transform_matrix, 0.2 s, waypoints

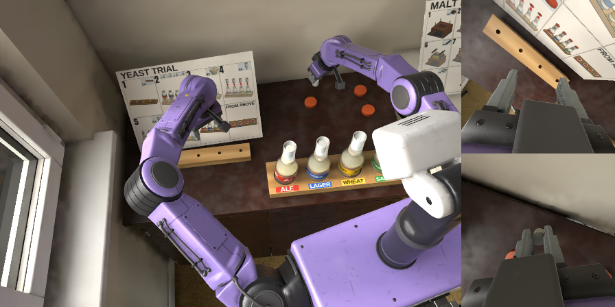R 731 -196 53, 33 9 -94, 26 -97 0, 21. L 602 225 176, 10 3 -99, 27 -96 0, 64. Base. Camera -49 258 1193, 47 -6 -88, -33 -94 -11
right matrix: 0.908 0.256 0.330 0.731 0.241 -0.967 0.088 -0.196 0.342 -0.001 -0.940 0.053; gripper: 0.021
left matrix: 0.958 0.267 0.103 0.602 0.265 -0.964 0.028 0.225 0.107 0.000 -0.994 0.176; gripper: 0.064
base: 0.000 0.000 0.000

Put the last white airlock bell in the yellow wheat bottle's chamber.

right matrix: 0.909 0.256 0.329 0.731 0.240 -0.967 0.089 -0.196 0.340 -0.002 -0.940 0.064; gripper: 0.000
left matrix: 0.846 0.522 0.104 0.603 0.518 -0.853 0.066 0.286 0.124 -0.002 -0.992 0.158
